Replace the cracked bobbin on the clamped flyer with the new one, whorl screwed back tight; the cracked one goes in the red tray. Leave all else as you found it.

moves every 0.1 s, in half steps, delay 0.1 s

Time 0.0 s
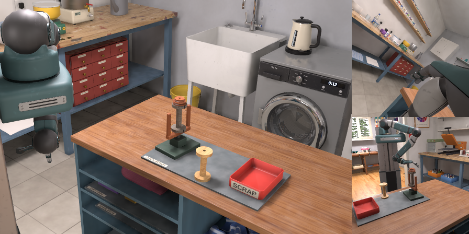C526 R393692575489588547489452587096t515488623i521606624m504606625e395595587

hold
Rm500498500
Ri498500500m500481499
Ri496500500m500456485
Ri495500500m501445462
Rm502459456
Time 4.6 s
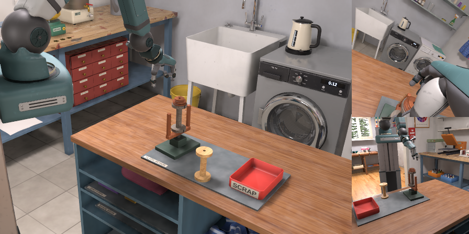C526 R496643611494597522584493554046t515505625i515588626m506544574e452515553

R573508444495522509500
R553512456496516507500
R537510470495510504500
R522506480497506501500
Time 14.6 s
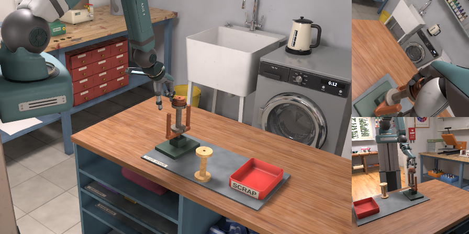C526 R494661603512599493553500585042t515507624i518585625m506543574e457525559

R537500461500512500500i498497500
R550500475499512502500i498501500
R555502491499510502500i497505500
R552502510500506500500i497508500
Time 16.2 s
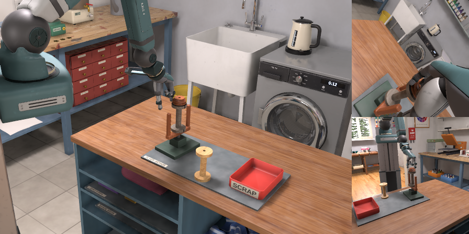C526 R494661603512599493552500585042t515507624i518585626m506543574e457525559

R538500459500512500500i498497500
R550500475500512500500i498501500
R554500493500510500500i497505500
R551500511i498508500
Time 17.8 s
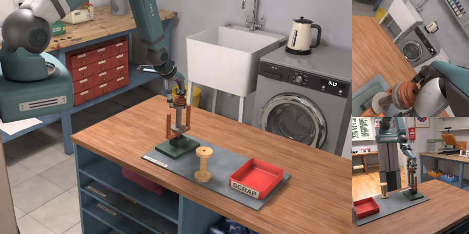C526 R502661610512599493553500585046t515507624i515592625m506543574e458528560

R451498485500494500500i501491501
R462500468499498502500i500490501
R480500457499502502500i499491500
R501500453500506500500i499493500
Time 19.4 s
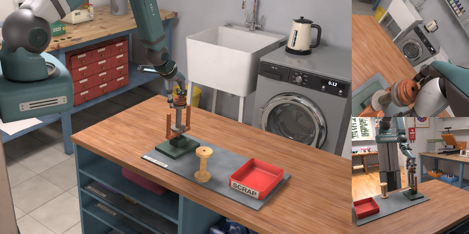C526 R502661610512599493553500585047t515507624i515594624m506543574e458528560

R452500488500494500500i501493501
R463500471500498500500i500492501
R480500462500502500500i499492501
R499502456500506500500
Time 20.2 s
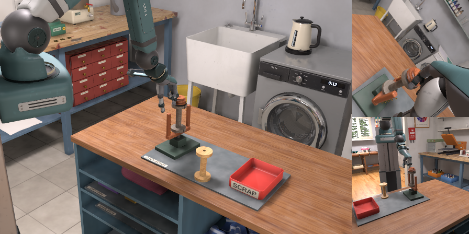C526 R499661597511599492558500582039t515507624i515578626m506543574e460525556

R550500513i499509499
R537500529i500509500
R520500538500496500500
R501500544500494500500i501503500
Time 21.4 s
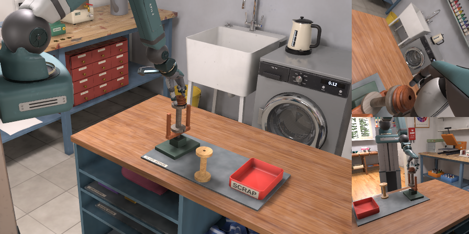C526 R506660613529595490535500594043t515507624i515586625m506543574e458529561

R496496500493474478500
R496496498494474477500
R495498497495476475500
R494498499496478478500
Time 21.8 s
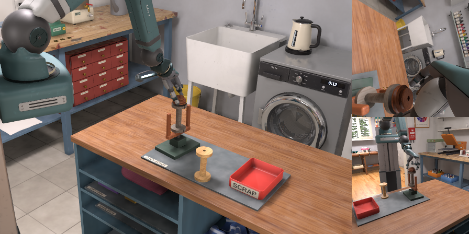C526 R506659613547588493516500599043t515507624i515586625m506543574e457529562

R496498500496484482500
R498500499498490487500
hold
hold
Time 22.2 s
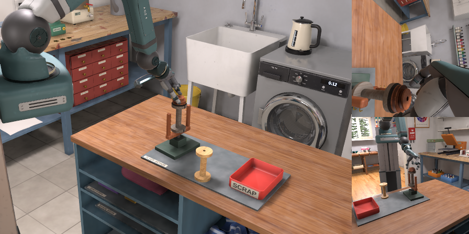C526 R505658613555583496507500600043t515507624i515586625m506543574e457530562

hold
Rt500504500i500493500
hold
Rt500504500
Rt500504500i500495500
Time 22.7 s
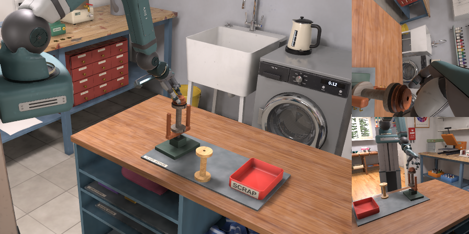C526 R505658613555583496508500600036t515511624i515580625m506543574e457530562

Rt500504500i500495500
hold
Rt500504500i500496500
Rt500504500i500496500
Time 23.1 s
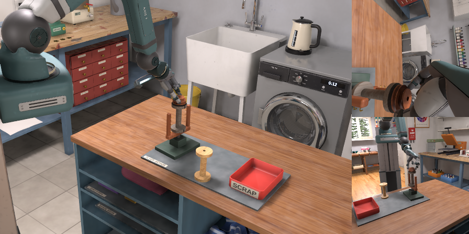C526 R505658613555583496508500600029t515515624i515575625m506543574e457530562

Rt500504500i500499500
Rt500501500
Rt500506499i500494499m500500499
Rt501508499i501492499m500500497
R500500500499498497500t501509499i501491499
R498500499499494493500t501508499i501492499m500500497
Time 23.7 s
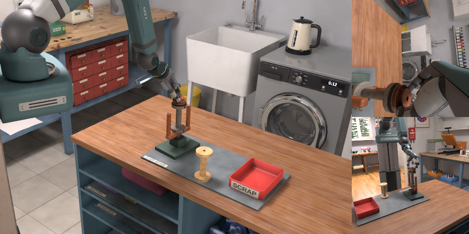C526 R506658613556583496507500600021t515521624i516570625m506543572e457530562

R498496499500494491500t501509499i501491499m500500497
R500490500t500507499i500493499m500500497
R500480500t500506499i500495499m500500497
R501472498500502504500m500500497
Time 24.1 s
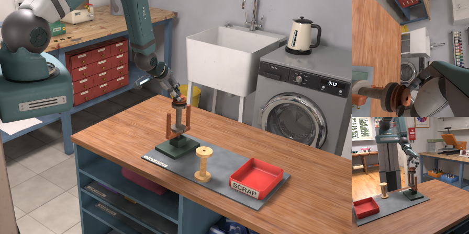C526 R505656613559581498504500600021t515521624i515569625m506543568e457529562

R503470499501504507500m500500497
R502476501501506507500i501494499m500500497
R502484501
hold
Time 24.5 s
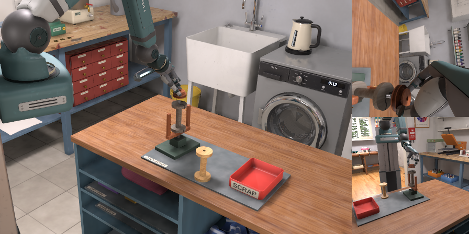C526 R506651613556583496508500600020t515521624i515570625m506543565e455524560

Rm500501499
hold
hold
R509500491500502500500
R523502483500506500500
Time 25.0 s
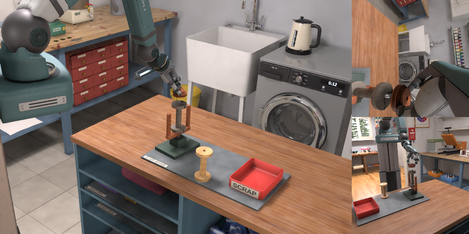C526 R506651612556583496508500600021t515521624i515570625m506544564e455524559

R538506471500510500500
R553508460500514500500
R566510449500516500500
R574516442500518500500
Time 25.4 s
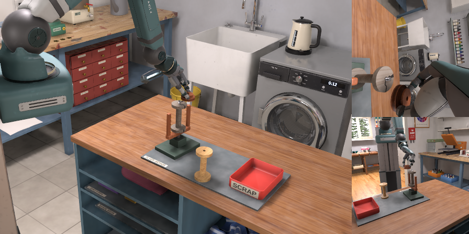C526 R517653604555583491517500598021t515521624i515570625m506544564e461526556

R574530442500518500500
R567546447500516500500i501493499
R551568459500512500500t501508499i501492499m500501499
R533584472498508499500t501510499i501490498
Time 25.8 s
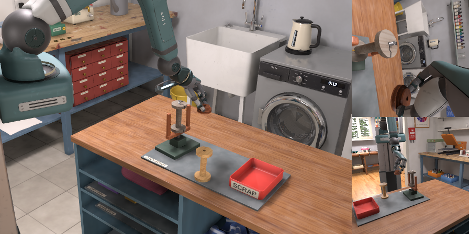C526 R530663593553583484529500596021t515521624i516569625m506545564e470535552

R517594486t501511498i501489497
R505600496t501513497i501487496
R501602498t501515497i501486496
R500600500
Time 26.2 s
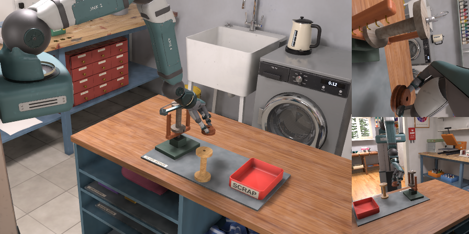C526 R533684591553583483530500595021t515522624i515569625m506545563e476554555

R497596501
R497588501
R497574501
R497556501
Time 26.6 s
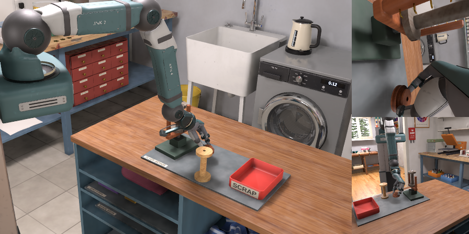C526 R533703591553583483530500595021t515522624i515569625m506545563e478573556

R499538502
R499526502t501509498i502491498
Rt501505499i502495499
hold
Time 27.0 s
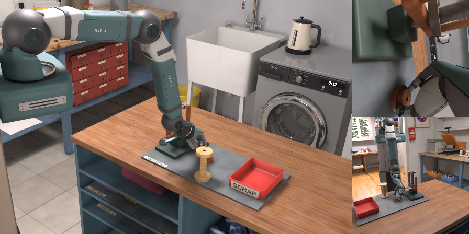C526 R533709591553583483530500595021t515521624i515569625m506545563e477579556

R498500499i501495499
hold
Rt500504499i500496499
Rt500501500i500499500
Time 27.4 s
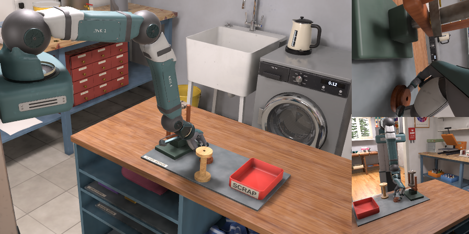C526 R533709591553583483530500595022t515521624i515570625m506545563e477579556

R500500500t500499500i500501500
Rt500497500i500503500
Rt500495500i500505500
Rt500483500i500519500m500499505
Rt500484500i500525499m500498507
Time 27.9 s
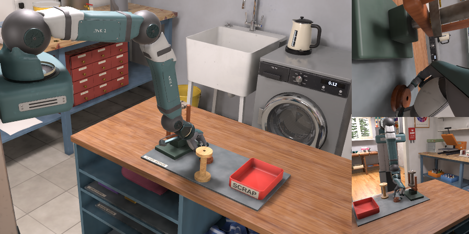C526 R533709591553583483530500595032t515514624i515577625m506545564e477579556

Ri500516500m500498507
Ri500504500m500500506
Rm500500504
Rm500500503
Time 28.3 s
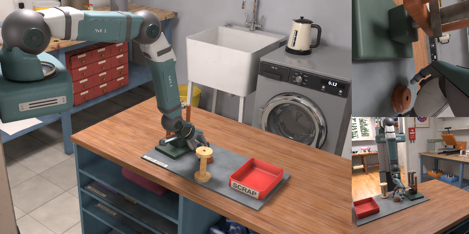C526 R533709591553583483530500595051t515502624i515592625m506543572e477579556

Rm500500502
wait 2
R500498500
R500484500
R500468500
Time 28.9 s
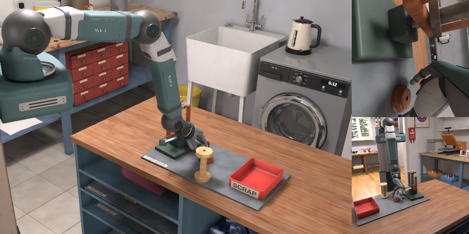C526 R533708591553583483530500595051t515502624i515592625m506543574e477578556

R500446500
R500426500
R500408500
R500396500
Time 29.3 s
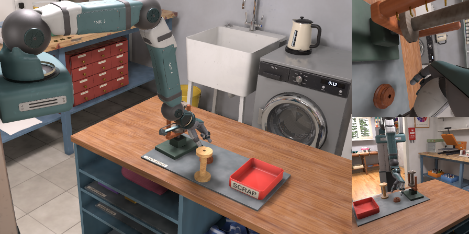C526 R533693592553583483530500595051t515502624i515592625m506543574e477563556

R501390498
R500390500
R495392504500500500500
R484396512500496500500
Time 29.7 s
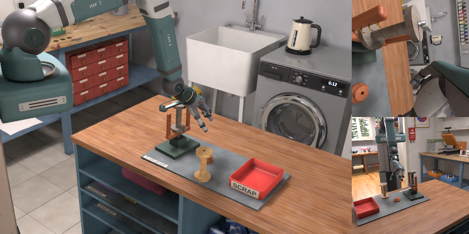C526 R532669592553583484530500596051t515502624i515592625m506543574e473541553

R465414527500492500500
R446434541500488500500
R430460553499484502500
R422482560499480502500
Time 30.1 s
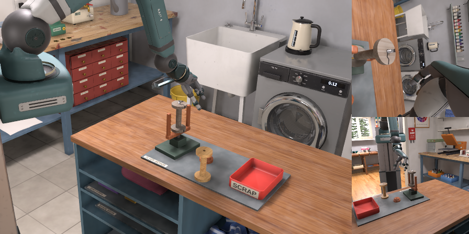C526 R521654600554583488521500598051t515502624i515592625m506543574e463527554

R426496558500482500500
R435500549500484500500
R453500536500488500500
R469500524500492500500
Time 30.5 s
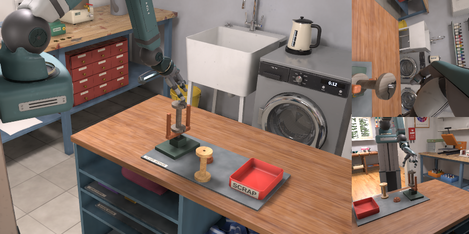C526 R508653611556583495509500600051t515502624i515592625m506543574e457526560

R484500512
R493500505
hold
hold
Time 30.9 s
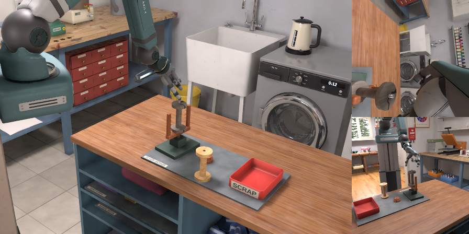C526 R506654612555583496508500600051t515502624i515592625m506543574e456526560

R500514500t501501500i500499500
R500530500
R500542500t500501500i500499500
R500544500
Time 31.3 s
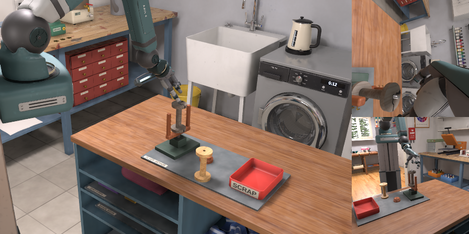C526 R506659612555583496508500600050t515503624i515591625m506543574e457530562

R500538500
R498530499
R500516500
hold
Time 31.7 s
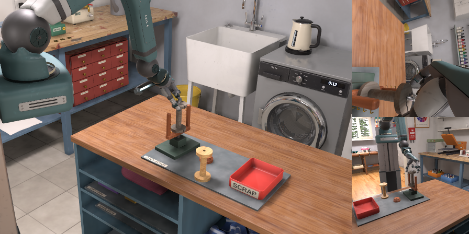C526 R506666612555583496508500600050t515503624i515591625m506543574e459536564

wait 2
Rt500506500i500494500
hold
Rt500506500i500494500
Rt500505500i500495500
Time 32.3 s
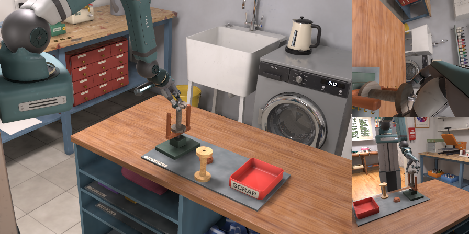C526 R506665613555583496508500600042t515508624i515586625m506543574e459536564

Rt500505500i500494500
Rt500505500i500495500
Rt500499500i500499500
Rt501507500i501492500m500500499
Rt501517498i501483498m500500497
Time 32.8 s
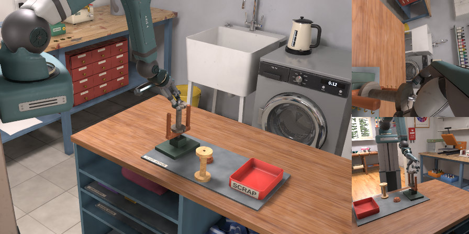C526 R506665613555583496508500600036t515511624i515580625m506543574e459536564

Rt502525497i502477496
R500494500m500500497
R500480500t501525496i502475495m500500497
R498460499m500500497
